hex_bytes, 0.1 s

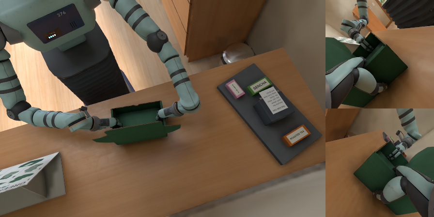R -256 965 268, 11 99 1, 98 -11 15, 5, tips 11 32 103, 17 49 105, 3 50 104. L -30 964 307, -12 99 -3, 97 12 21, 4, tips 10 -29 104, 17 -45 105, 3 -46 104. Base. Camera 983, -3 94 34, 100 3 0

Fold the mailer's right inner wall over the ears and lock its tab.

800800800800800800FF47EC7998207FF85A8207FF81A80D800800800800800800FFF7E588182D80B79B8287F57CD813800800800
